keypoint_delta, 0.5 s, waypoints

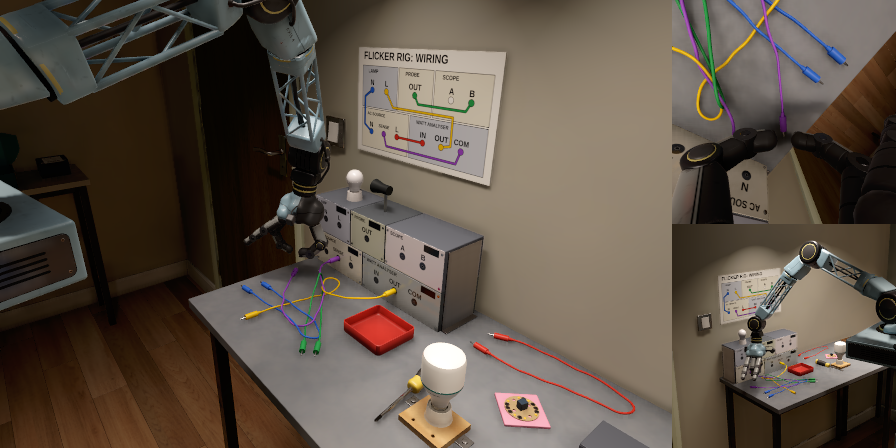R -111 547 1113, -17 99 5, -94 -17 28, 16, tips 0 -20 157, 30 125 157, 0 19 160, -30 125 157. Base. Camera 620, 0 38 92, 100 1 0

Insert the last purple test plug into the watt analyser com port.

R489563498504501498496499500t500500500i500499500m500500500r500500500 B500500500
